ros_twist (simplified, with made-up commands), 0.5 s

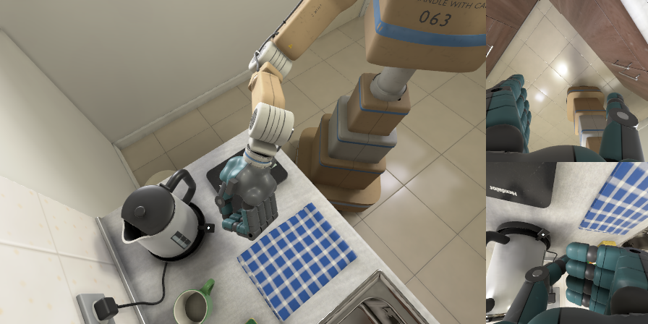R 671 -493 137, 58 -25 -78, 47 88 7, 0, tips 0 0 181, 43 9 145, 14 9 145, -14 9 145, -43 9 145. L 653 242 99, 0 0 -100, 0 -100 0, 156, tips 0 97 180, 43 -93 183, 14 -93 183, -14 -93 183, -43 -93 183. Camera 813 -415 758, -44 -11 -89, -17 98 -4

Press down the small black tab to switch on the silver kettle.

right_twist: {linear: {x: 0.007, y: 0.042, z: 0.023}, angular: {x: 0.00, y: 0.00, z: 0.00}}
right_gripper: {position: 0.000}
right_thumb: {thumb_x: 0.000, thumb_y: 0.000, thumb_z: 0.000}
right_index: {index_x: 0.000, index_y: 0.000, index_z: 0.000}
right_middle: {middle_x: 0.000, middle_y: 0.000, middle_z: 0.000}
right_ring: {ring_x: 0.000, ring_y: 0.000, ring_z: 0.000}
right_little: {little_x: 0.000, little_y: 0.000, little_z: 0.000}
left_twist: {linear: {x: -0.001, y: -0.001, z: 0.001}, angular: {x: 0.00, y: 0.00, z: 0.00}}
left_gripper: {position: 0.156}
left_thumb: {thumb_x: 0.000, thumb_y: 0.000, thumb_z: 0.000}
left_index: {index_x: 0.000, index_y: 0.000, index_z: 0.000}
left_middle: {middle_x: 0.000, middle_y: 0.000, middle_z: 0.000}
left_ring: {ring_x: 0.000, ring_y: 0.000, ring_z: 0.000}
left_little: {little_x: 0.000, little_y: 0.000, little_z: 0.000}
